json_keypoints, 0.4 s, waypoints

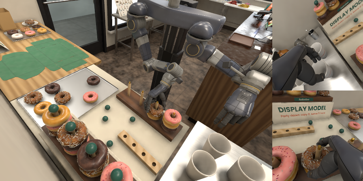R 372 214 82, 31 39 -87, 79 -62 0, 80, tips 15 0 125, 23 98 126, 6 94 125, -10 41 58, -22 41 52. L 375 485 258, 0 0 -100, -100 0 0, 39, tips 15 -20 125, 24 -74 125, 6 -74 125, -10 -40 66, -21 -39 59. Base. Camera 868 415 689, -60 -42 -68, -64 76 9
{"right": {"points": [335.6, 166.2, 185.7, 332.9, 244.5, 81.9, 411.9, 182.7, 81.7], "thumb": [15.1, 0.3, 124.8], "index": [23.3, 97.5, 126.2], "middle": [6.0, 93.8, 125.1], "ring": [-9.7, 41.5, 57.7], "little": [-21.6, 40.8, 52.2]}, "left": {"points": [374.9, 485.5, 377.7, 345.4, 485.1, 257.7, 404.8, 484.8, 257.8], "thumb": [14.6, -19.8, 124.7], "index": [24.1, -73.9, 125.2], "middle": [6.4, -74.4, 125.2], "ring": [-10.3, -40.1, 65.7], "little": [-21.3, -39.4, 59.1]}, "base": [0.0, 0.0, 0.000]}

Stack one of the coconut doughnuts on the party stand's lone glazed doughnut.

{"right": {"points": [335.5, 165.6, 185.1, 329.8, 246.2, 81.2, 414.8, 179.7, 81.0], "thumb": [14.7, -5.1, 124.6], "index": [23.4, 102.4, 125.2], "middle": [6.0, 98.4, 125.1], "ring": [-10.5, 41.3, 57.9], "little": [-21.3, 40.8, 52.1]}, "left": {"points": [374.8, 485.3, 377.8, 345.2, 485.1, 257.7, 404.7, 484.8, 257.8], "thumb": [14.7, -19.9, 124.7], "index": [24.1, -74.0, 125.2], "middle": [6.3, -74.4, 125.1], "little": [-21.7, -39.4, 58.5]}}
